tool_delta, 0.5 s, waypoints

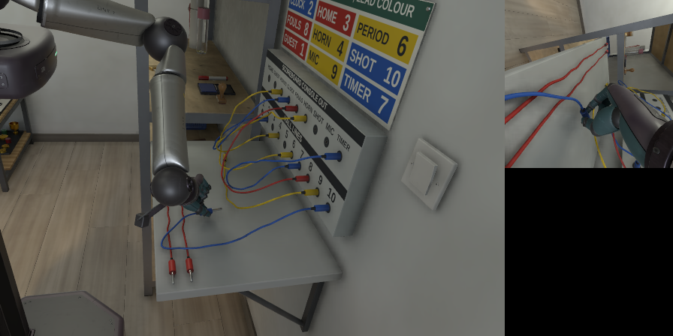R -46 576 735, 57 77 27, -44 1 90, 0, tips 15 36 124, 16 59 126, 7 44 64, -10 41 57, -22 41 52. Base. Camera 607, 7 51 86, 99 -13 0

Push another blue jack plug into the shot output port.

R438498404515517493499t503521492i505478491m500501497r499502498l500500499 B500500500
